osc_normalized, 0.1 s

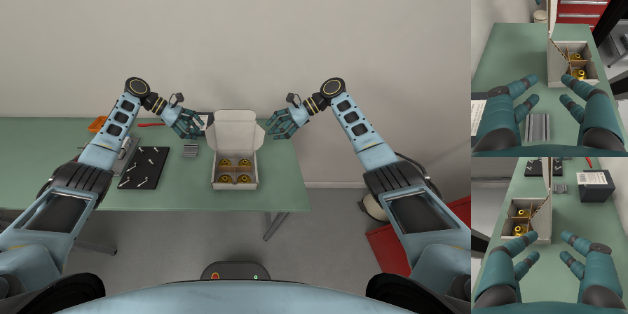R 582 -143 1020, -5 74 -67, 100 4 -3, 33, tips 19 -24 131, 19 25 131, -19 25 131, -19 -24 131. L 583 147 1020, -5 -74 -67, -100 5 2, 33, tips 18 25 132, 19 -25 131, -19 -25 131, -19 25 131. Base. Head 0 52. Camera 130 0 1433, 61 0 -79, 0 -100 0

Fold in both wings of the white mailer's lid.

[-0.011, 0.043, 0.001, 0.002, -0.001, 0.029, 0.42, 0.000, 0.000, 0.000, 0.000, 0.000, 0.000, 0.000, 0.000, 0.000, 0.000, 0.000, 0.000, -0.014, -0.044, 0.001, -0.005, -0.006, -0.030, 0.41, 0.000, 0.000, 0.000, 0.000, 0.000, 0.000, 0.000, 0.000, 0.000, 0.000, 0.000, 0.000, 0.000, 0.000, 0.000, 0.000, 0.000]
